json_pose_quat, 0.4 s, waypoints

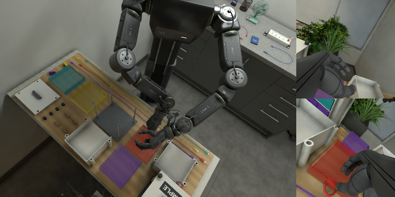R 521 7 88, 5 7 -100, 88 -48 1, 22, tips 12 22 105, 20 56 105, 5 57 105, -9 34 55, -18 33 50. L 634 -76 261, -16 -89 -42, -98 18 0, 28, tips 13 -19 104, 20 -59 105, 5 -60 105, -9 -34 55, -18 -33 50. Base. Camera 887 -103 1010, -52 4 -85, -14 98 14
{"right": {"position": [0.521, 0.007, 0.088], "rotation": [0.020, -0.860, -0.508, -0.040], "gripper": 0.022, "thumb": [0.012, 0.022, 0.105], "index": [0.020, 0.056, 0.105], "middle": [0.005, 0.057, 0.105], "ring": [-0.009, 0.034, 0.055], "little": [-0.018, 0.033, 0.050]}, "left": {"position": [0.634, -0.076, 0.261], "rotation": [0.413, 0.540, -0.648, 0.343], "gripper": 0.028, "thumb": [0.013, -0.019, 0.104], "index": [0.020, -0.059, 0.105], "middle": [0.005, -0.060, 0.105], "ring": [-0.009, -0.034, 0.055], "little": [-0.018, -0.033, 0.050]}, "base": [0.000, 0.000, 0.000]}

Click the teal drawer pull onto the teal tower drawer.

{"right": {"position": [0.520, 0.007, 0.091], "thumb": [0.012, 0.022, 0.104], "index": [0.019, 0.056, 0.105], "middle": [0.005, 0.056, 0.105]}, "left": {"index": [0.020, -0.060, 0.105], "middle": [0.005, -0.061, 0.105], "little": [-0.018, -0.033, 0.049]}}
